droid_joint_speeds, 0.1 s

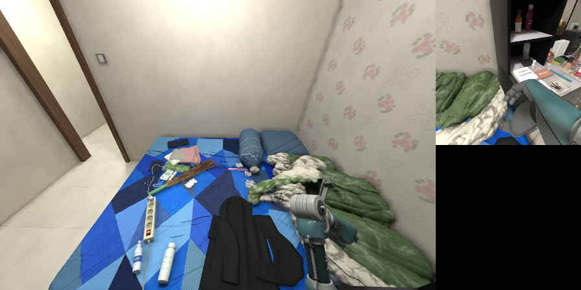R joints -4 15 28 125 -38 -116 112, 291 -505 440, 32 -49 -81, -85 -53 -1, 37, tips 15 21 125, 23 73 126, 6 73 126, -10 41 66, -21 39 60. Torso joints 698. Base. Head -15 34. Camera 137 -27 978, 80 -21 -56, -26 -97 0

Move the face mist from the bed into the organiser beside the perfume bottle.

[0.00, 0.00, 0.00, 0.00, 0.00, 0.00, 0.00, 0.62, 0.000, 0.000, 0.000, 0.000, 0.000, 0.000, 0.000, 0.000, 0.000, 0.000, 0.000, 0.000, 0.000, 0.000, 0.000, 0.000, 0.001, -0.001, 0.01, 0.00, 0.00]
